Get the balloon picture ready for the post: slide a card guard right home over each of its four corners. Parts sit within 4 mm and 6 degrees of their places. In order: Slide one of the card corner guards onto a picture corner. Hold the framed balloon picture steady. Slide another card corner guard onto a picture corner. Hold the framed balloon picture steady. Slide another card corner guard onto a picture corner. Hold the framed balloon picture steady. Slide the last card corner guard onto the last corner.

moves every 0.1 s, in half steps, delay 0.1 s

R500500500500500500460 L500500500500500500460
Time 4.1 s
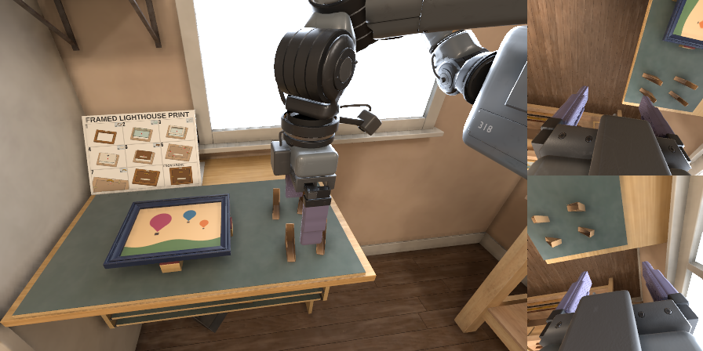C532 R543567453500600500488500599094e606480492 L514565325500600500488500599094e585489300

R501512504499500498460 L498508504504504499460
R502528512499498498460 L493522511509508498460
R506556523498496497500 L489546519515514496500
R513586536497494492466 L488572527522518495500
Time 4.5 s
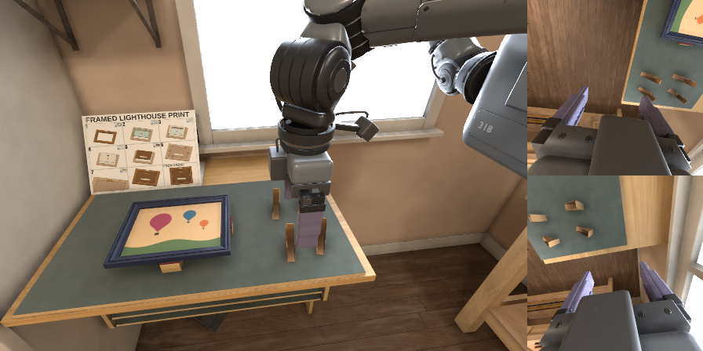C532 R544574456502600499487501599070e604484495 L512570327502600507494493600083e583493298

R523602551503490488500 L495592532522516493467
R534606565512488483500 L505602532515510490500
R546600578520486484500 L516606533510504487500e472560504
R557588588526484485500 L526604530505498483500e476558509
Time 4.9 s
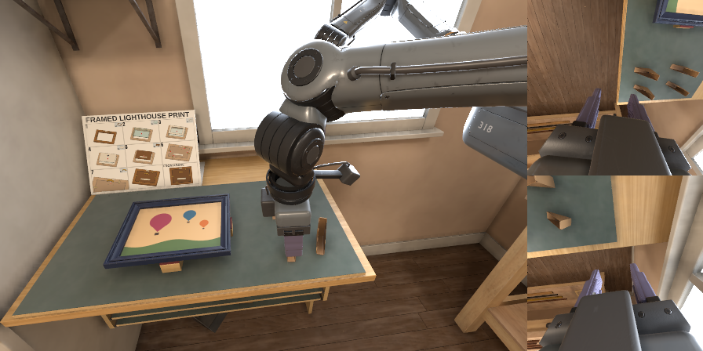C532 R551597469513599507478496597051e598491497 L513592334511598519501481598050e577507296

R569570596526484487500 L540602527502494480500e479558506
R577550600522486493500 L548598528502494480500e482568499
R585530591e563514547 L562600527502496480500e485574491
R586512573498502504500e592488539 L575602524499498480500
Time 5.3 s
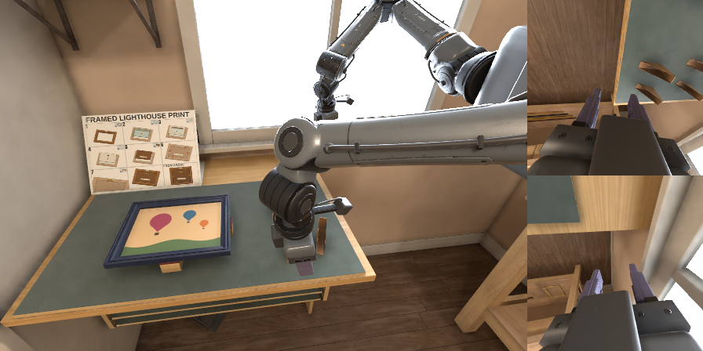C532 R567608491518596523468483593051e604495503 L524615340525595521494480598050e572522297

R571518535488510507500e584486528 L577592520495502484500
R550540499479516506500e556514529 L575578517490508487500
R529550479480514503500 L557554511489508493500
R514538482486510501500 L533530507492504496500
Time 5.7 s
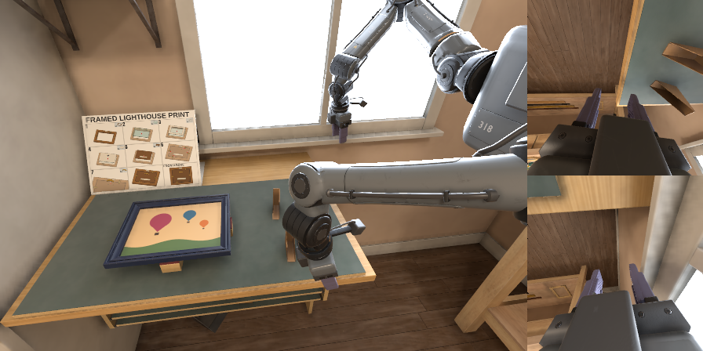C532 R579616493515598509477494597051e618497510 L540632344535593514496486599050e571531297

R503522488493506501500 L514512502496502498500
hold
hold
hold
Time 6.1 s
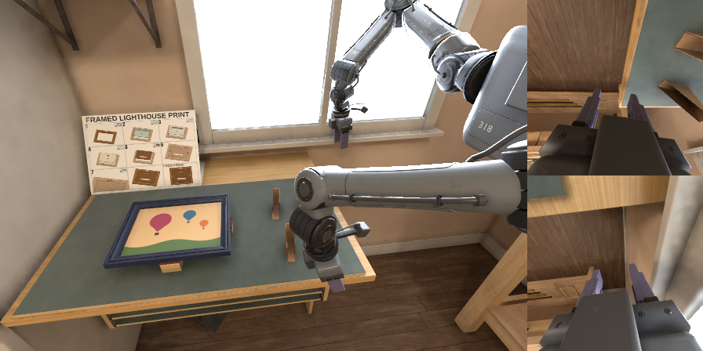C532 R580619491515599506480497598051e618499511 L541634344536593512497488599050e571532298

R500496500 L500496500
R500488500e502486499 L500488500e500488500
R500476500e500474500 L500476500e500474503
R500464500e500464500 L497464500e500464503
R500456500e503458500 L497456500e500458500
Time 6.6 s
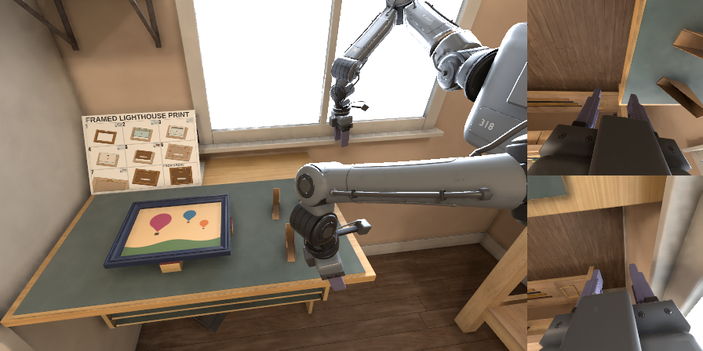C532 R580615491515599506480497598051e618494511 L542629344536593512497488599050e571527298

R501448502e506452498 L500448500e500454497
R501452502e503454498 L500452500e500456497
R500460500e500460500 L500460500e500460500
R500462497e498462501 L502462499e500460500
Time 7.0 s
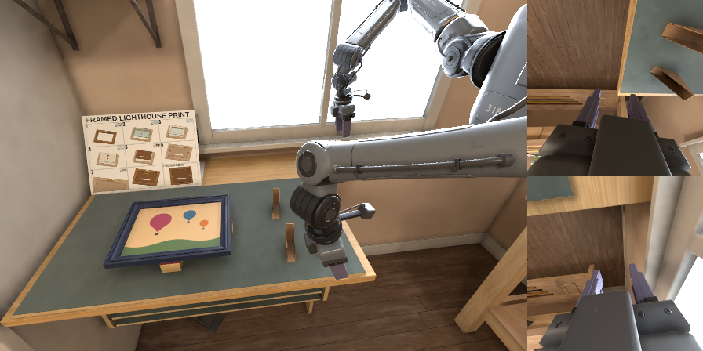C532 R580604492515599506480497598051e619484511 L541619344536593512497488599050e571517298

R499460498e500460500 L500460500e500458500
R500462500e500462500 L500462500e500462500
R500462500e500460500 L500462500e500462500
R500460500e500460500 L500460500e500460500
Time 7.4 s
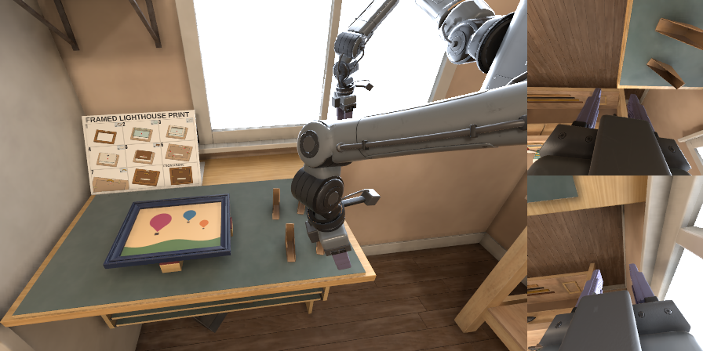C532 R580595491515599506480497598051e619475511 L541610344536593512497488599050e571508297

R500462500e500462500 L500462500e498462501
R500464500e500462500 L500462500e498464501
R500464500e500462500 L500462500e500464500
R500464500e500464500 L500464500e500464500
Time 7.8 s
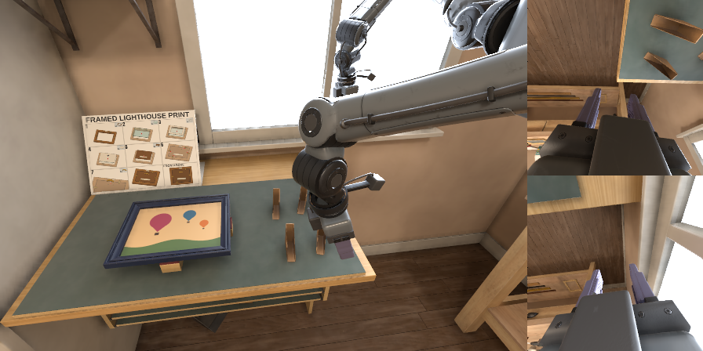C532 R580587491515599506480497598051e619466511 L541601344536593512497488599050e571500297

R500464500e501464502 L500464500e500464500
R500462500e501462502 L500462500e498462501
R500462500e500460500 L500462500e500460503
R500466500e498464501 L500468500e500464503
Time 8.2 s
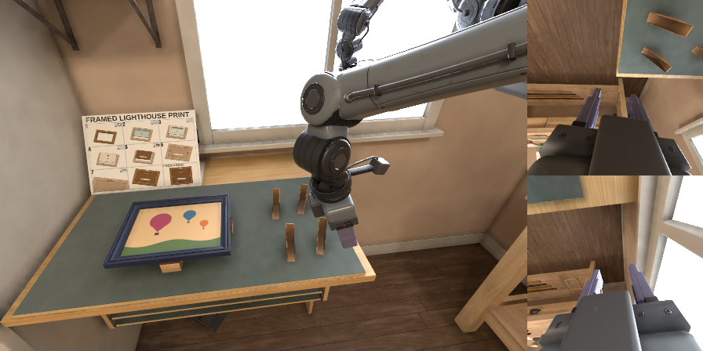C532 R580578491515599506480497598051e619458511 L541593344536593512497488599050e571491298

R500476500e495474504 L500476500e498472504
R500488500e495486504
hold
hold
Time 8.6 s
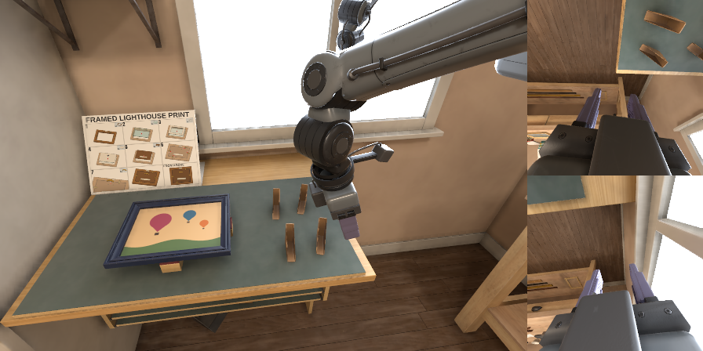C532 R580574491515599506480497598051e618455511 L541589344536593512497488599050e571487298

hold
hold
L500498500
B501501498
B503503493
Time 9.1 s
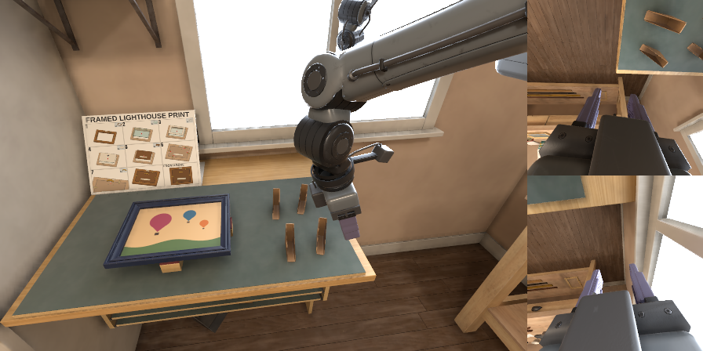C532 R580574491515599506480497598051e618454511 L541589344536593512497488599050e571487298

B505507487
B507510481
B510513475
B512516469
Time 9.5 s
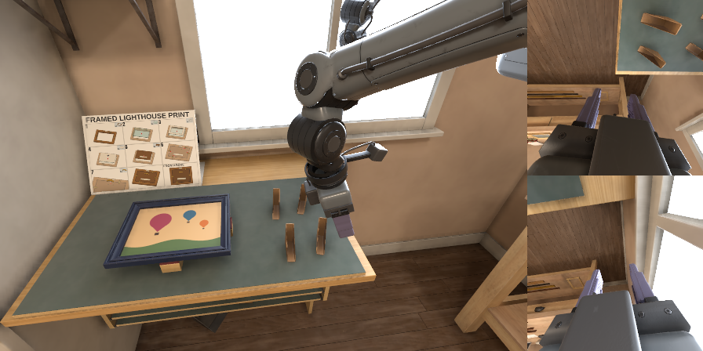C532 R583574491515599505484497599051e623454509 L538589346536593511502488599050e564487299

B515519463
B517522458
B519524453
R500500500 B521526448
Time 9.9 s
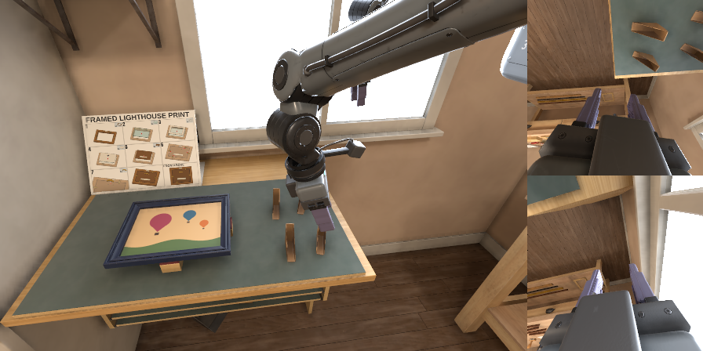C532 R591574490516599503496497600051e634454502 L529589351537593506513488598050e548487301

B523528443
B525530439
B527533435
B529535431
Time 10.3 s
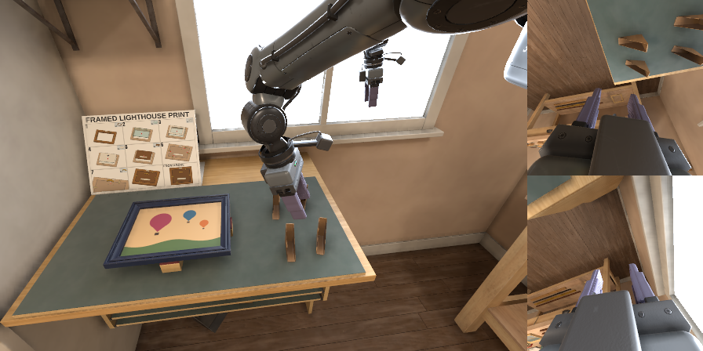C532 R603574486516599500514497599051e647454490 L517589361538593499531488594050e526487308

B530536428
B532537425
B533538422
B534539420
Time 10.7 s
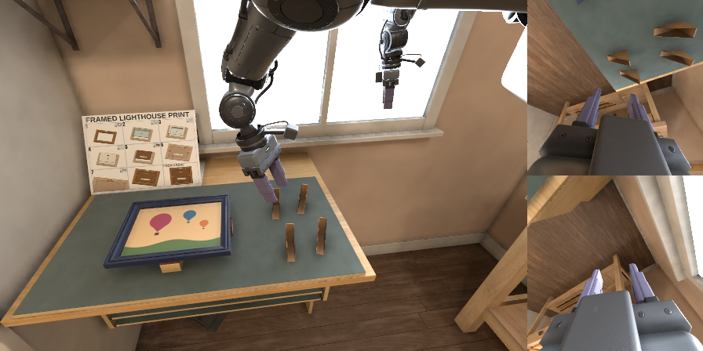C532 R616574478516599497536497593051e661454471 L504589375537593491551488585050e500487323

B534540419
B534540418
B535541416
B536541416
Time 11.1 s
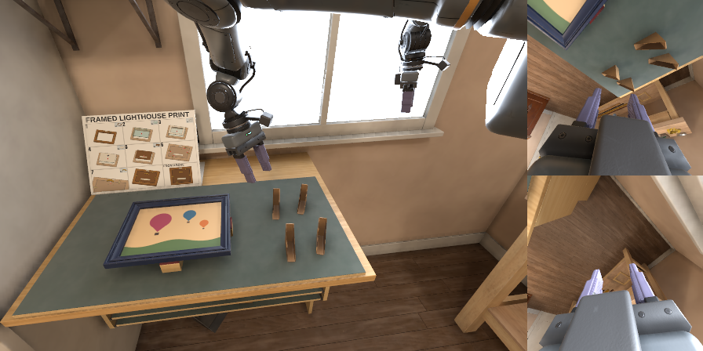C532 R629574466514599493558498581051e670454448 L494589395533593482571488569050e478487345

B535541417
B535540418
B534540418
B534540419
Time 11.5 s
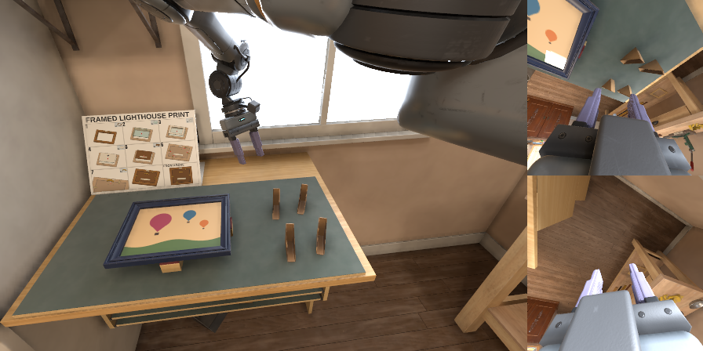C532 R638574451512599489577497564051e673454423 L490589417527593474586488549050e461487373

B533539422
B532537424
B530536427
B529535430
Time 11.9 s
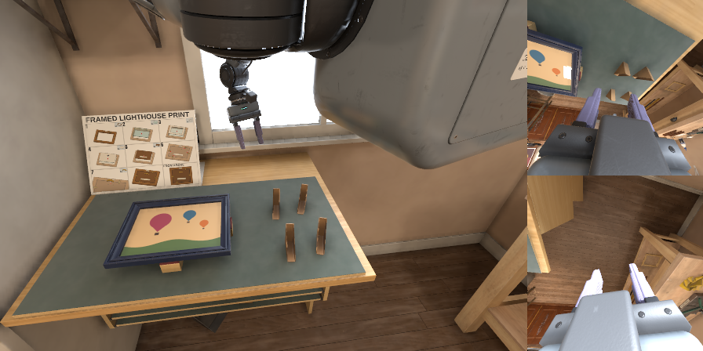C532 R643574436509599487590497543051e671454400 L491589438520593468596488527050e452487401

B528533434
B526531438
B524529442
B522527446
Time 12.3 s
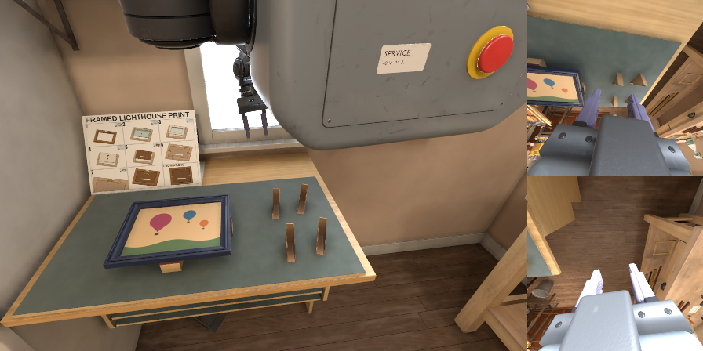C532 R644574422506599485597497524051e664454383 L495589454514593465599488507050e450487426

B520524451
B517522456
B515520461
B513517467
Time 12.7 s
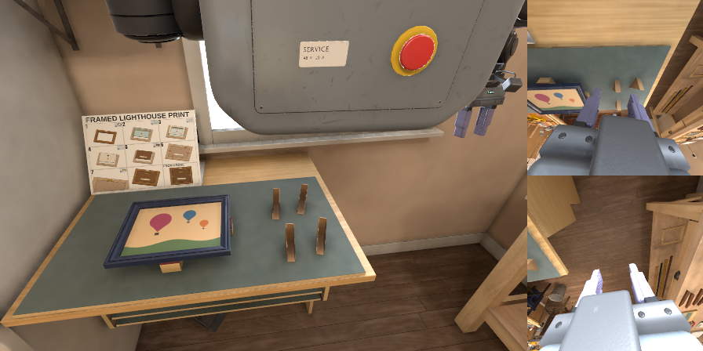C532 R643574412504599485599497510051e658454371 L501589466508593463599488493050e452487443

B511514473
B508511479
B506508485
B503504491
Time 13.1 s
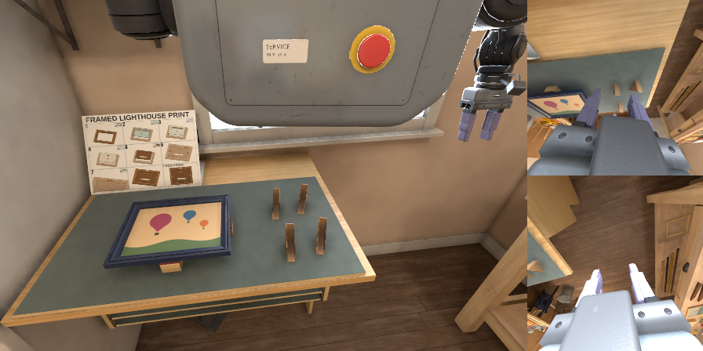C532 R641574407503599484600497502051e654454365 L504589472505593463598488485050e453487451

hold
hold
hold
hold
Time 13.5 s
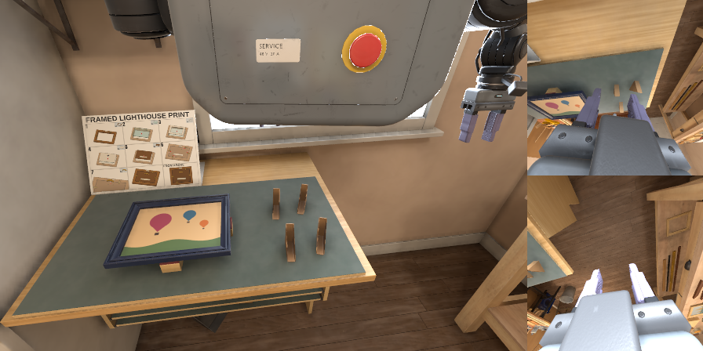C532 R642574406503599484600497501051e654454365 L505589472505593463598488484050e454487452

hold
R488516502502500506500 L499506496497500500500
R472536504506502513460 L497512490496500498500
R451560506509504521460 L495522481493500498500
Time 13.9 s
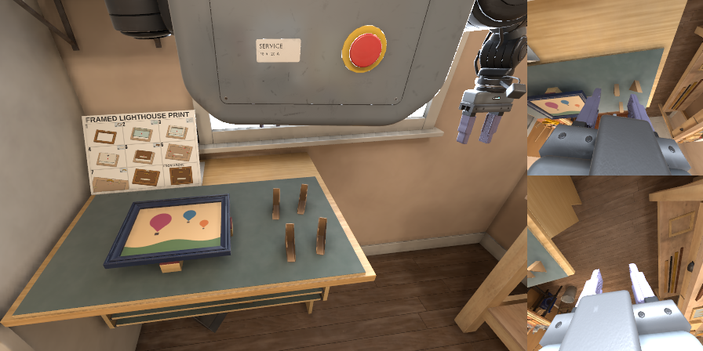C532 R639578406498599486600502500051e655458364 L504590471506592461598487484050e453488452

R431578509514504527460 L494530477490500497500
R414588507514502530500 L493536472489500499500
R402588509514502530500 L494538467486500498500
R393580506512502528462 L497540464486498498500
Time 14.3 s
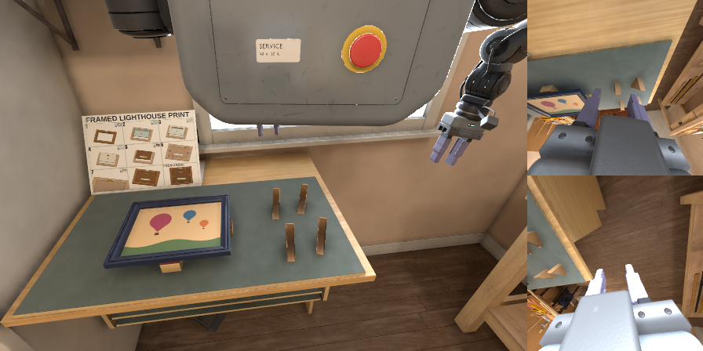C532 R621596408476597496597524499024e662479361 L503598465507588453598484485050e453495452

R386568504513500526500 L499544463486496498500
R377556503511498524500 L500544462485496497500e501550494
R374548503510496523500 L501542463485494497500e501552494
R373540504509496518500 L501542463488492497500
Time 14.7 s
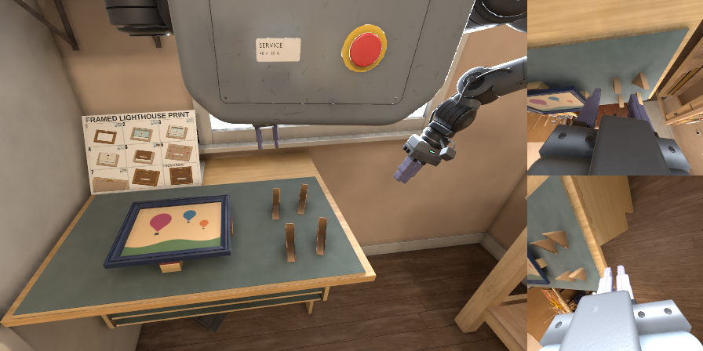C532 R594610409458591503591542503003e661508356 L503607457511582444598481491050e454505451

R372534502508496517500 L503540465490492497500
R369526502509496518500 L500540464492494499500
R369520502509496518500 L501540463493494501500
R369514499508496517500 L502540460496494501500
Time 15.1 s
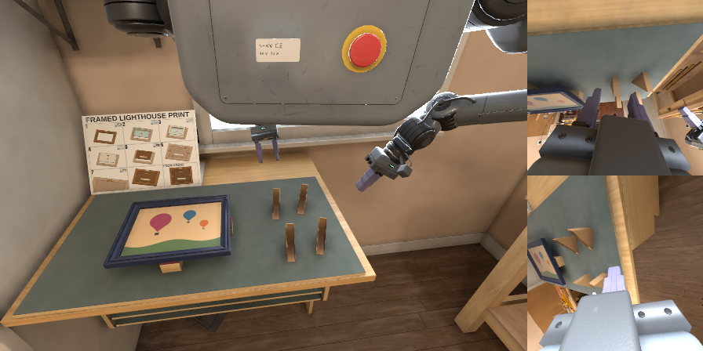C532 R565616409446584507584553509000e651534353 L504616448514578439598480497050e452514449

R367506496505498516500 L501540459497496502500
R366498492505498516500 L502540458498500507500
R369494486505496516500 L507538454497504512500
R376488476504496515500 L513536452492506516500e550538486
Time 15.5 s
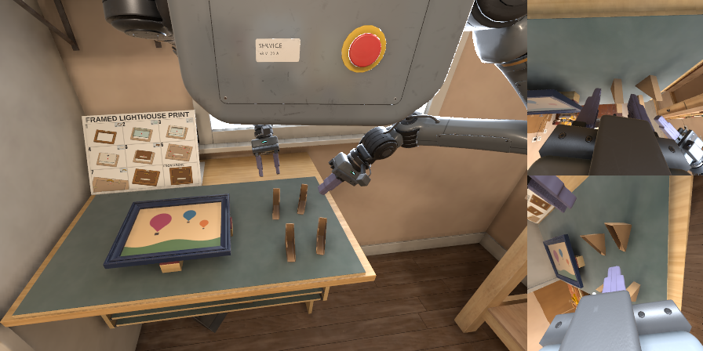C532 R535616407436576509577563514000e637553353 L504625439510577437599485498050e454520447

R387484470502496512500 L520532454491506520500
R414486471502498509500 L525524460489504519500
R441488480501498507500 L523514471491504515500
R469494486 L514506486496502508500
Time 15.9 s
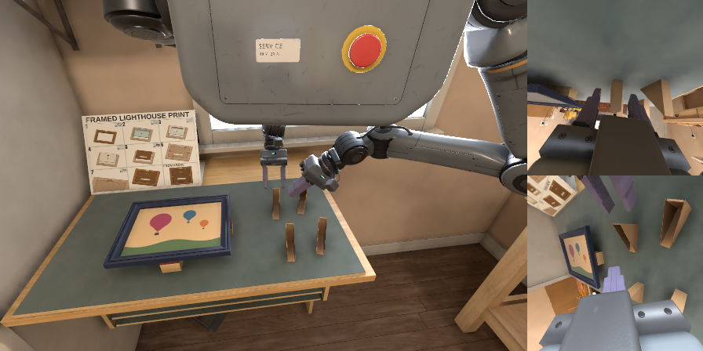C532 R515613401431572508572568516000e626562352 L509631430498572431600498495050e469527443

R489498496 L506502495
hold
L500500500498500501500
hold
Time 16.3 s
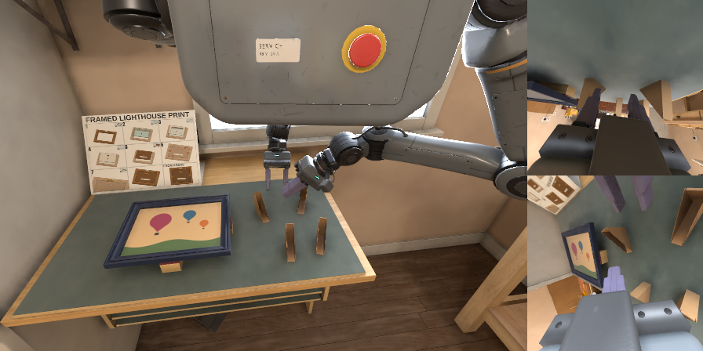C532 R514613401430571508571568516000e625562351 L509631429496572430600500495050e471528442

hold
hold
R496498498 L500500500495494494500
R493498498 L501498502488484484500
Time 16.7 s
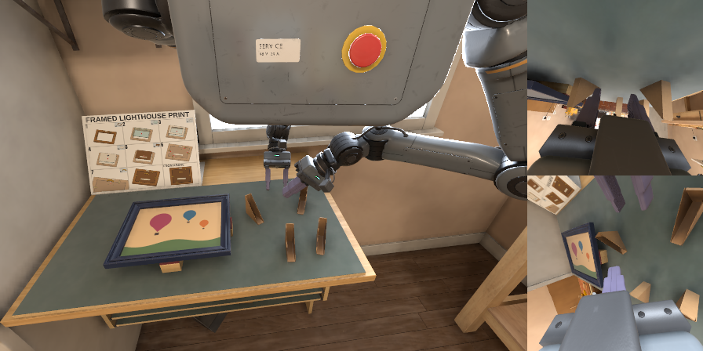C532 R514613401430571508571568516000e625562351 L510631429499571429600498497050e471528442

R488498494500498503500 L499496508479472473500
R483496491498498504500 L502492516473460466500
R479494489498498504500 L510490523471446464500
R474494487498498504500 L519490524471438467500
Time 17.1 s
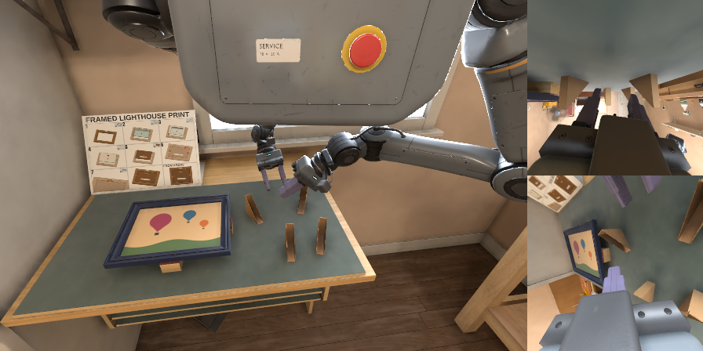C532 R510612399429570507570570517000e623564351 L511629433536553423593477528050e459535440

R468494479497496505500 L521496524477436475500
R464492470495496507500 L516502520487438487500
R460492463495496504500 L475512507511464507500e357526452
R457492455494494502500 L434516491531494526500
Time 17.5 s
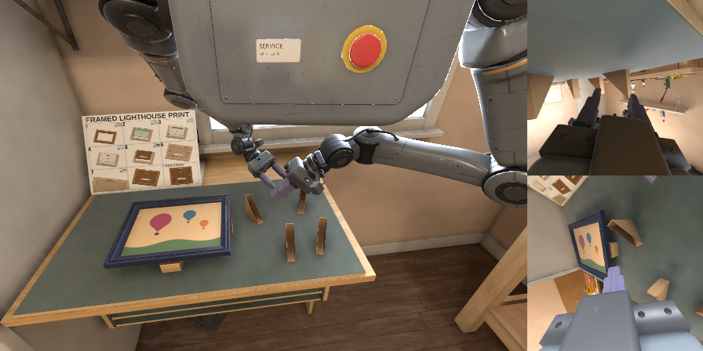C532 R503611393426567502567573516000e618566350 L511630436568544441573472563050e436544431

R459492458494494499500 L412512470529520543500
R467492462496496498500 L409508450515532552500
R479494471 L433502451505530545500
R485498481499498498500 L458498460499522534500
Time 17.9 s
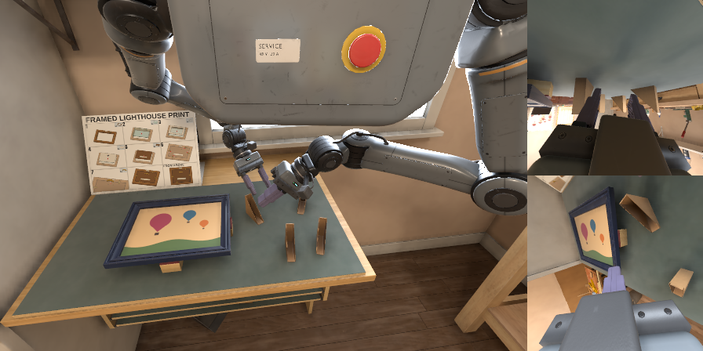C532 R495609385426567498566573516000e613569348 L493632427538570439589491545050e423538431

R493500491 L481496476498512520500
L493498491
L498500497498502501500
hold
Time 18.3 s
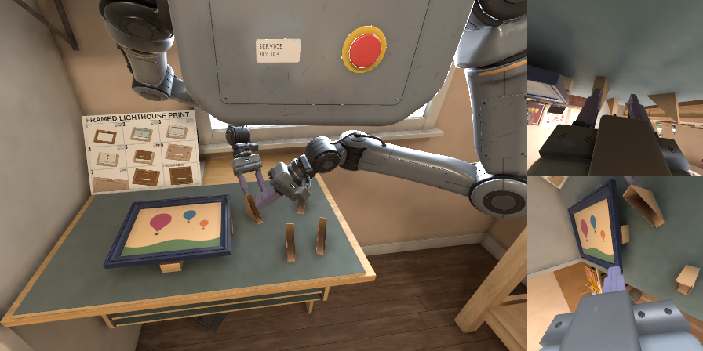C532 R494609383427568497567573516000e612569348 L491631424528572437592500540050e424537432

hold
hold
R499500498 L511500507495500491500
R497500500 L524500517490498477500
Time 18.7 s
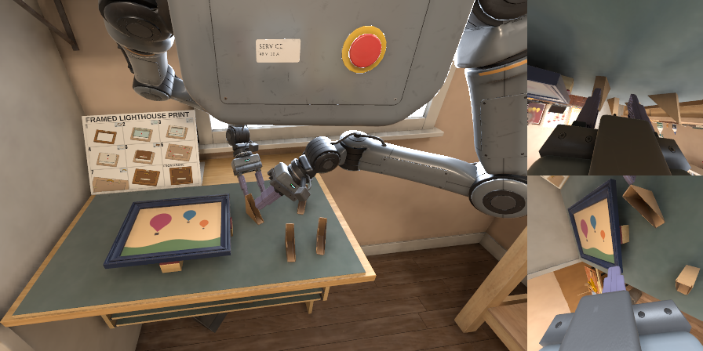C532 R494609383427568497567573516000e612569348 L492631425530570435592498540050e426538433

R496500498 L545496531488490459500
R495500497 L562490540485482443500
R493500495498500501500 L575486537487468439500
R496500495 L582484529490454442500
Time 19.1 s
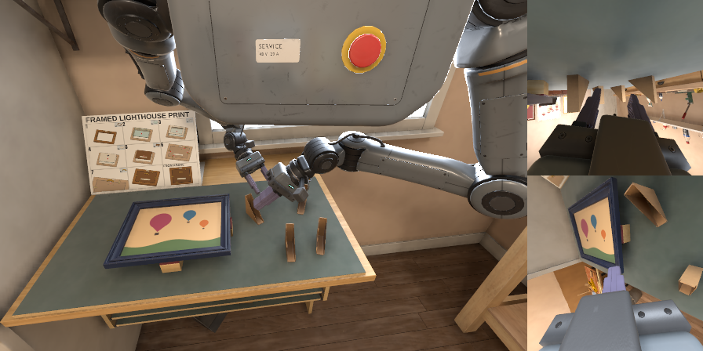C532 R493609383426568497566573516000e611569347 L505629433562546436578469554050e433544431

R492500493 L573488511498446456500
R489500493499498498500 L560490501510446474500e409556391
R488500492 L519494505528460506500e396522404
R488500494499500498500 L479498512537480534500
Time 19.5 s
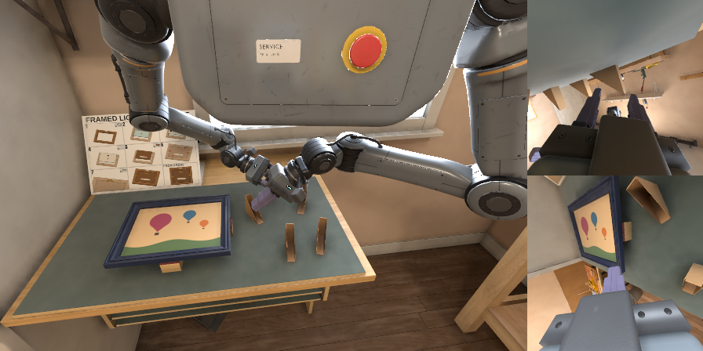C532 R491609381427568496567573516000e609570348 L516628434586537466549451572050e417554412

R486500496 L437512507531506552500
R485500494499500496500 L403528487514526560500
R486500496501500494500 L384524467489530560500
R486500496501500494500 L380512445469524555500
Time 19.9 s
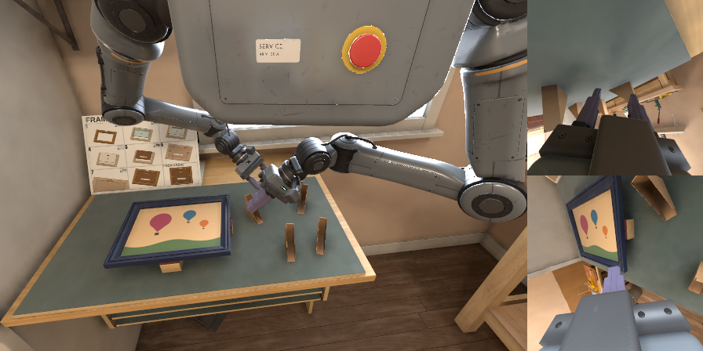C532 R488609380429570496569571516000e606572347 L498632431559571461575469559050e409545415

R489502493 L403500442467514542500
R492502496500500497500 L436494448471504528500
L467496468481500515500
L487498487
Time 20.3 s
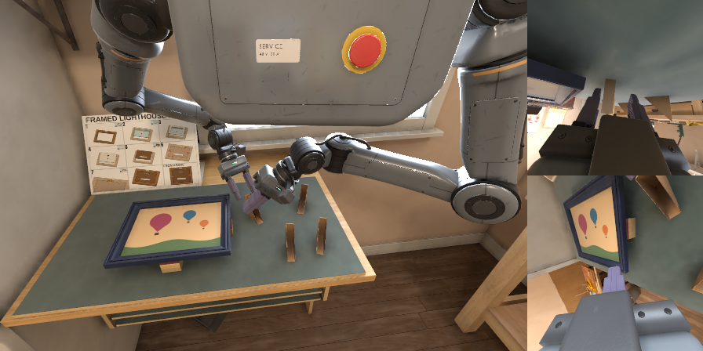C532 R486609379430572496570569516000e604572347 L482631421540572444582499557050e409543418

L498498497497502502500
hold
hold
hold
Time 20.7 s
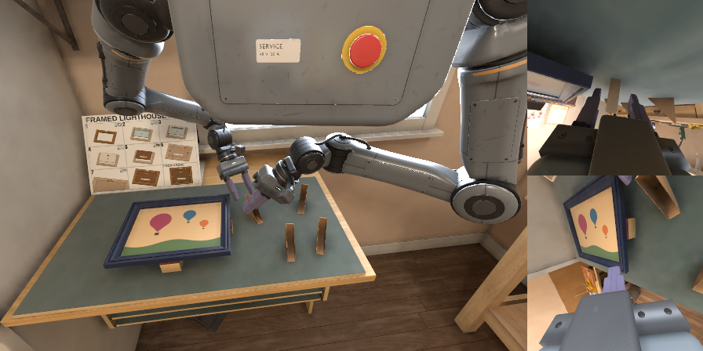C532 R486609379430572496570569516000e604572347 L482631421539572443582500557050e409543418

L507512489500500500494
L512526480500500500484
L517532474e511512494
L519530475500498500481e512512496
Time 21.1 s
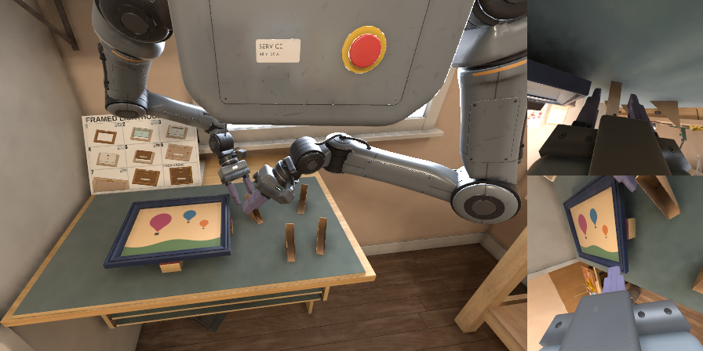C532 R486609379430572496570569516000e604572347 L484636417539572443582500557047e411545417

L512522483
L505512491
L503504498
hold
